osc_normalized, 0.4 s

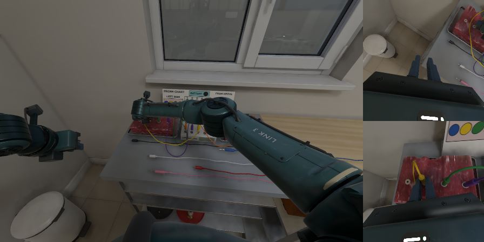R 704 11 84, 70 -7 -71, -9 -100 0, 11. L 476 249 170, 56 -1 -83, 0 -100 0, 19. Base. Head -14 39. Camera 111 -21 514, 75 -19 -63, -25 -97 0

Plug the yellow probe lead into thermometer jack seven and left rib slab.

[-0.001, 0.005, -0.078, 0.000, 0.000, 0.000, 1.00, 0.000, 0.000, 0.000, 0.000, 0.000, 0.000, 0.66, 0.000, 0.000, 0.000, 0.000, 0.000]
